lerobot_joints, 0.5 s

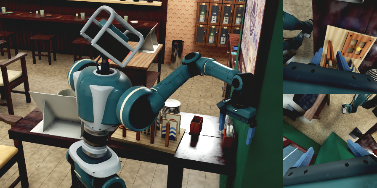R joints 116 -3 78 106 61 94 73, 257 -524 1202, 0 0 -100, 0 100 0, 110. L joints 58 67 -83 130 65 -80 5, 314 250 900, 1 0 -100, 86 52 0, 44. Torso joints 463. Base. Camera -639 -1062 1800, 58 70 -41, 78 -63 3
{"right_j1.pos": 116.2, "right_j2.pos": -2.8, "right_j3.pos": 78.4, "right_j4.pos": 106.1, "right_j5.pos": 61.4, "right_j6.pos": 94.1, "right_j7.pos": 72.9, "right_grip.pos": 100, "left_j1.pos": 57.6, "left_j2.pos": 67.4, "left_j3.pos": -83.2, "left_j4.pos": 130.1, "left_j5.pos": 65.2, "left_j6.pos": -80.2, "left_j7.pos": 5.2, "left_grip.pos": 40, "t1.pos": 463.0, "forward.pos": 0.0, "left.pos": 0.0, "turn_left.pos": 0.0}

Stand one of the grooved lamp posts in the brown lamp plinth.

{"right_j1.pos": 116.2, "right_j2.pos": -2.8, "right_j3.pos": 78.4, "right_j4.pos": 106.1, "right_j5.pos": 61.4, "right_j6.pos": 94.1, "right_j7.pos": 72.9, "right_grip.pos": 100, "left_j1.pos": 56.3, "left_j2.pos": 66.9, "left_j3.pos": -84.0, "left_j4.pos": 129.0, "left_j5.pos": 63.4, "left_j6.pos": -78.8, "left_j7.pos": 5.2, "left_grip.pos": 4, "t1.pos": 463.0, "forward.pos": -0.3, "left.pos": 0.0, "turn_left.pos": 0.0}
